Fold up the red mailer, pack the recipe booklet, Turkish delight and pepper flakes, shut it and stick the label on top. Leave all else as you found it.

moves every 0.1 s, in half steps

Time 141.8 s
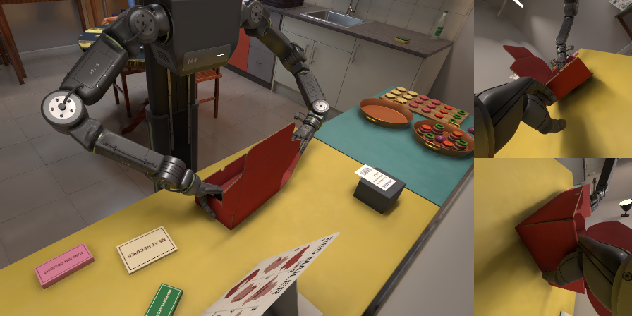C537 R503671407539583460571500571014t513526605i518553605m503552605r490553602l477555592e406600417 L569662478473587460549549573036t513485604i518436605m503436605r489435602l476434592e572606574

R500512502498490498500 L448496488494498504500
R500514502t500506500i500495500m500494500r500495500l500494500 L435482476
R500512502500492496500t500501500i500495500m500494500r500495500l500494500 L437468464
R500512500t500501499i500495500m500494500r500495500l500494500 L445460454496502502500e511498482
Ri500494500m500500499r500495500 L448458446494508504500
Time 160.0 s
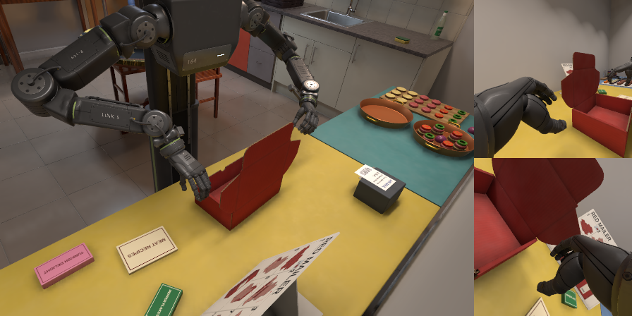C537 R487642399505598483586487450053t513506604i518572605m504572605r489573602l477574591e390591423 L569636480446559440459543580039t512487605i518435605m504434606r490434602l477432592e562602592

R481500477526562499500 L558508552490466576500e416558515
R479500477526562499500 L558508552490466576500e414560507
R483500482518546497500 L558510556490468576500e418554503
R490500490510528500500 L560510558490468576500e426548498
R494498496504512500500 L568512568490472566500e442536496
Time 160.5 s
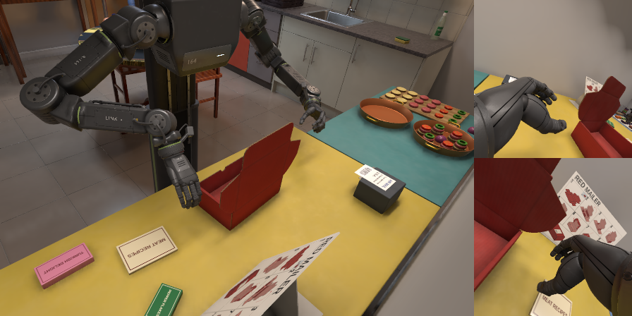C537 R484643395502600497562496422053t513506604i518572605m504572605r489573602l477574591e393596424 L581636489440524424426517565039t512487605i518435605m504434606r490434602l477432592e547613594

R498498500 L578510578492478554500e462526491
L566508566495486536500e480516493
Le492508494
hold
hold
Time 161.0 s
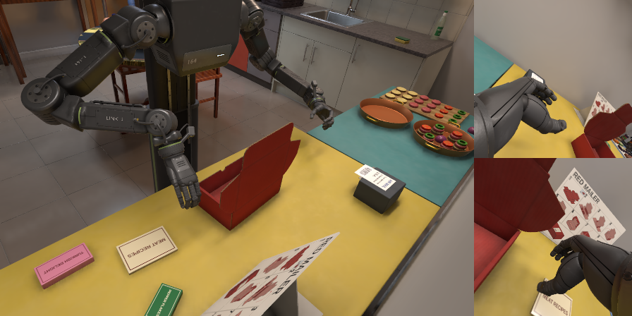C537 R484643395502600498560497420053t513506604i518572605m504572605r489573602l477574591e393597424 L593637500444508418417500556039t512487605i518435605m504434606r490434602l477432592e542616593

hold
hold
hold
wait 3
B499498500
B496489500
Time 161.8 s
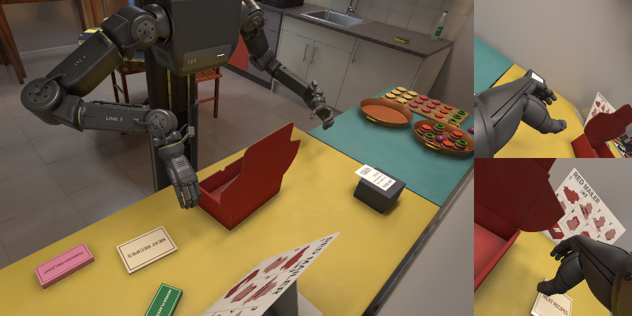C537 R484643395502600498561497420053t513506604i518572605m504572605r489573602l477574591e393597424 L593637500444507418417499556039t512487605i518435605m504434606r490434602l477432592e542616593

B491475499
B486461499
B483451498
B481445498
B480444498
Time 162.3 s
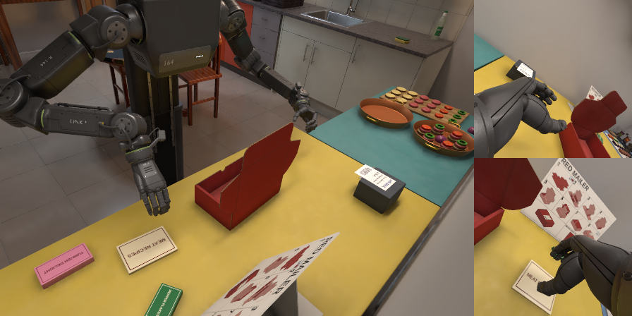C537 R462643386502600498560497420053t513506604i518572605m504572605r489573602l477574591e372596417 L572637491443507418418499557039t512487605i518435605m504434606r490434602l477432592e522616585

B481448499
B484456499
B488467499
B493481499
hold
